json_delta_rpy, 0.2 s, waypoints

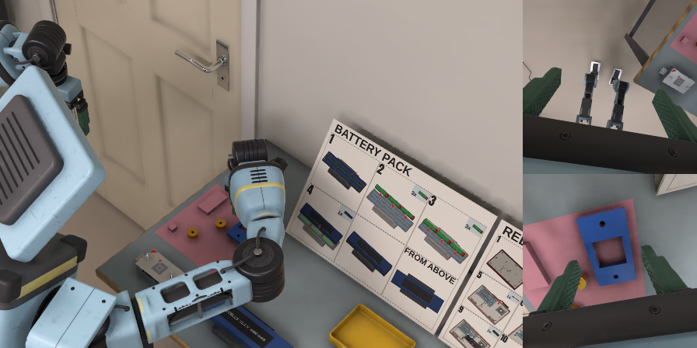R 594 -325 896, 0 0 -100, -30 -95 0, 72. L 466 60 1155, 0 0 -100, 0 -100 0, 110. Base. Camera -590 -871 2437, 63 27 -73, 42 -91 2

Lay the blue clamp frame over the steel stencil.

{"right": {"position": {"x": 0.1, "y": -0.4, "z": -2.1}}, "base": {"forward": -0.6, "left": -0.2, "turn_left": 0.0}}
